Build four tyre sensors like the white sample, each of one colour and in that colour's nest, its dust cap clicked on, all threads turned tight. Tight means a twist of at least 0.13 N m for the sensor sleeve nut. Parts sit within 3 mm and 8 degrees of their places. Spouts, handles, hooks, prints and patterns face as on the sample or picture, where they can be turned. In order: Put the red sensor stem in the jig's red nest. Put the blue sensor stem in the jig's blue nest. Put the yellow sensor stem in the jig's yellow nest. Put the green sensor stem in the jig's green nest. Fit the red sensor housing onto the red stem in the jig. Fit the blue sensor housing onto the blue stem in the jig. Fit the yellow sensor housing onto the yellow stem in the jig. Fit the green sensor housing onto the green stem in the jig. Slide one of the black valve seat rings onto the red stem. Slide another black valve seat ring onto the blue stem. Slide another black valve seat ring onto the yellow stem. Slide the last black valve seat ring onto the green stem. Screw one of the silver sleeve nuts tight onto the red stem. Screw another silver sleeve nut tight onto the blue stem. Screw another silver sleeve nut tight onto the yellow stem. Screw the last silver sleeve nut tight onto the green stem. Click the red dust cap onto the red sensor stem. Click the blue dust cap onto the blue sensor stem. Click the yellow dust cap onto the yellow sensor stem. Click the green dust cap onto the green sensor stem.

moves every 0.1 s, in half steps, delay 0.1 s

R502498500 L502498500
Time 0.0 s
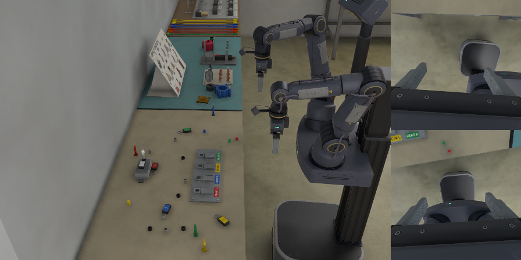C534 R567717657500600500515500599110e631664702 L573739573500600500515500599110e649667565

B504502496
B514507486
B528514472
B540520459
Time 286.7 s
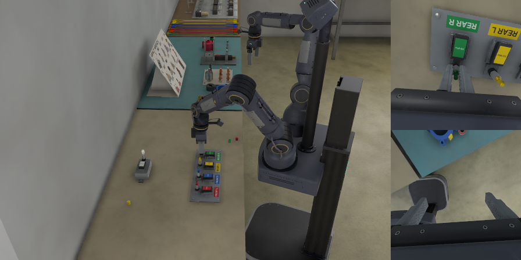C534 R572734761500600500542500591110e633666712 L499784622499600500489500401012e537676574

L502504498500592500500
L502504498500548500500
hold
hold
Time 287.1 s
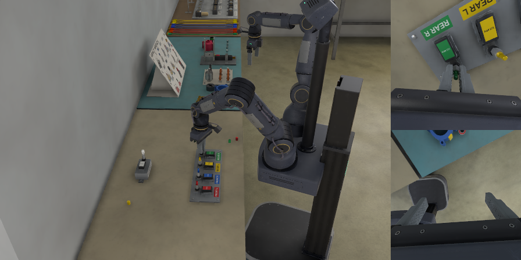C534 R572734761500600500542500591110e633666712 L499784622499600500441500419012e536678571

hold
L502504500500498498510
hold
hold
hold
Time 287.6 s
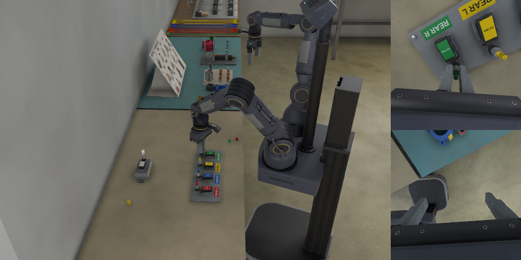C534 R572734761500600500542500591110e633666712 L499784622500600500441500419012e536678571

hold
hold
L502498498500476502500
L502498498500430500500
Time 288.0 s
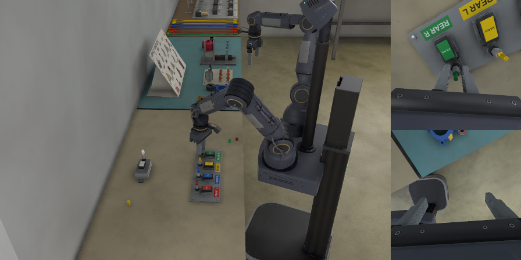C534 R572734761500600500542500591110e633666712 L499784622500600500442500418022e536678571

L502498500500396500500
L502498500500386500500
L502498500500382500500
L502498498500380500500
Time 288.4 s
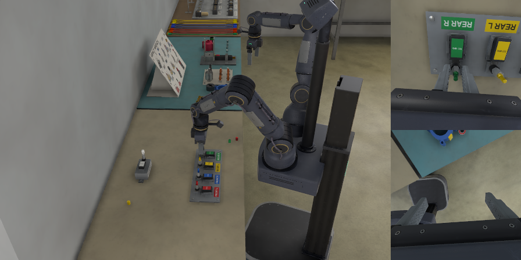C534 R572734761500600500542500591110e633666712 L499784622500600500509500400022e537676575

L500498498500380500500
L500498498500384500500
L502498500500382500500
L502500500500382500500
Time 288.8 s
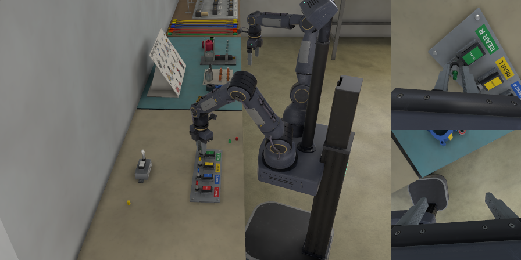C534 R572734761500600500542500591110e633666712 L499784622500600500574500433022e539674578

L502500500500380500500
L502498498500384500500
L502498498500384500500
L502498498500384500500
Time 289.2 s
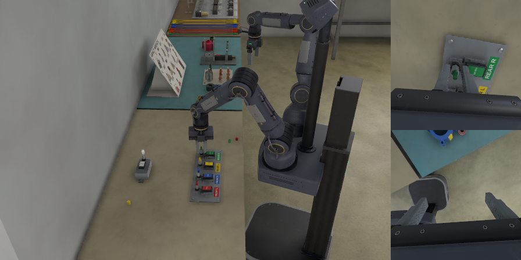C534 R572734761500600500542500591110e633666712 L499784622500600500599500511022e540673581

L502498500500380500500
L502498500500382500500
L500498500500384500500
L500498498500382500500
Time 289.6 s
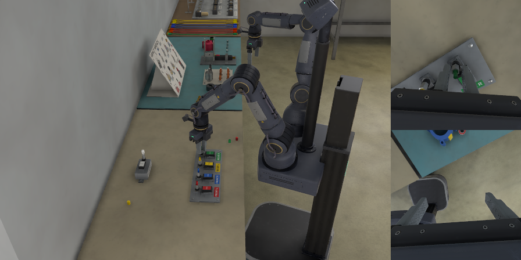C534 R572734761500600500542500591110e633666712 L499784622500600500550500587022e542671586

L502498498500384500495
L502500498500382500500
L502500500500408500500
L502498500500452500500
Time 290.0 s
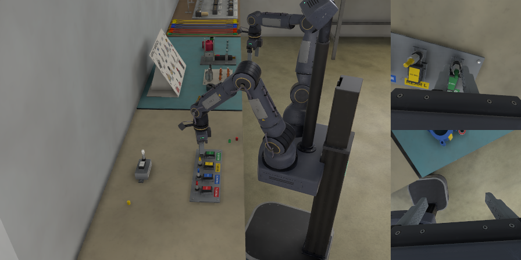C534 R572734761500600500542500591110e633666712 L499784622500600500479500598022e544670589

hold
hold
L500500498500502500490
hold
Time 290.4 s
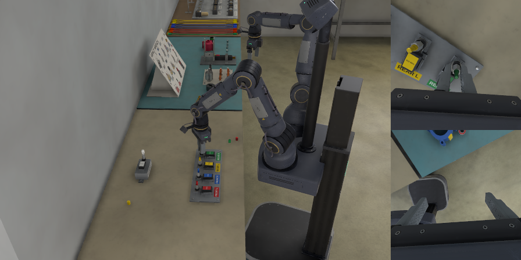C534 R572734761500600500542500591110e633666712 L499784622500600500459500591013e544670590

hold
hold
L502500498500512500500
L502500498500536500500
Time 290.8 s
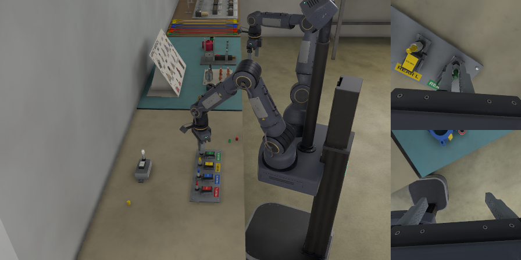C534 R572734761500600500542500591110e633666712 L499784622501600500462500592012e544670590

L502500498500566500500
L502500498500594500500
L502500498500612500500
L502502498500618500500
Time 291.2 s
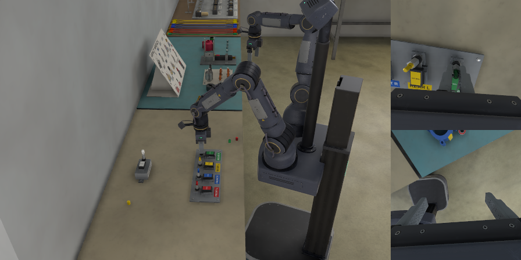C534 R572734761500600500542500591110e633666712 L499784622500600500522500598012e543671587

L502502498500616500500
L502502500500616500500
L502502500500618500500
L502502500500620500500
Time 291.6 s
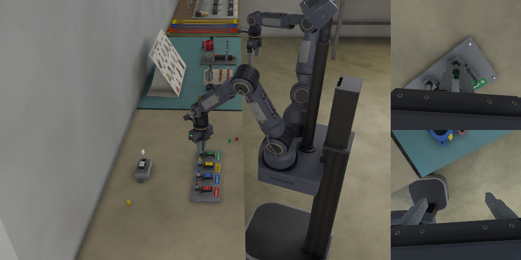C534 R572734761500600500542500591110e633666712 L499784622500600499587500549012e541672583

L502502498500616500500
L504502498500616500500
L504502498500618498500
L504502498500618498500
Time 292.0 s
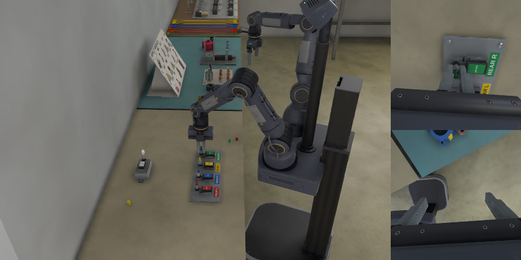C534 R572734761500600500542500591110e633666712 L499784622500600500595500470012e540673579

L504504498500608500500
L504504498500584500500
L504504498500578500500
L504504498498586500500
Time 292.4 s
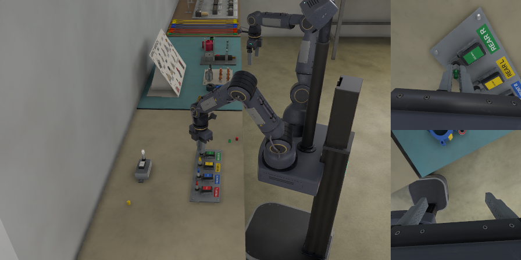C534 R572734761500600500542500591110e633666712 L498784622500600500557500418012e538675577

L506504498498586500500
L506504498500570500500
L506504498500546498500
L506504498500524498500
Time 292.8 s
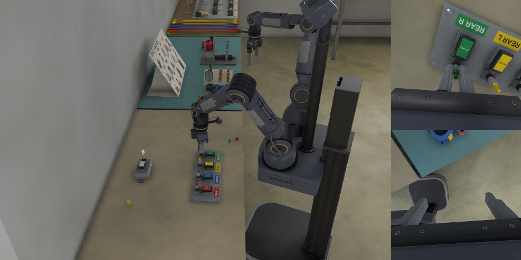C534 R572734761500600500542500591110e633666712 L498784622499600500515501401012e538676575

hold
hold
L506504498500502498512
hold
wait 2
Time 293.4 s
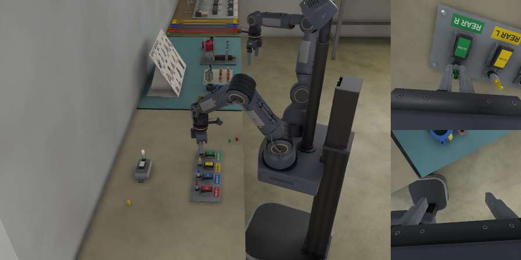C534 R572734761500600500542500591110e633666712 L498784622499600500509500400012e537676574

hold
L502500498
hold
hold
L502480498
